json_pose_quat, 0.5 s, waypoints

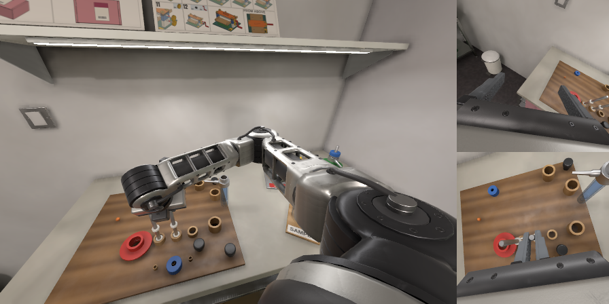R 440 -183 1010, 43 -29 -85, -56 -83 0, 10. L 450 247 1169, 82 -17 -54, -20 -98 1, 110. Base. Head -48 29. Camera 101 -67 1370, 59 -65 -48, -74 -67 0
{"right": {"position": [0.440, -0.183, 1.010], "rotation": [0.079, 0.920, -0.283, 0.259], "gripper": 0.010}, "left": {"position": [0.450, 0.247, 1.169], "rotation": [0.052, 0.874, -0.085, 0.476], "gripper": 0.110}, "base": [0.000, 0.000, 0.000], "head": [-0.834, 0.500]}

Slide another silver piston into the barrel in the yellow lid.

{"right": {"position": [0.423, -0.236, 1.057], "rotation": [0.077, 0.921, -0.282, 0.258], "gripper": 0.000}, "left": {"position": [0.450, 0.247, 1.168], "rotation": [0.051, 0.875, -0.084, 0.475]}}
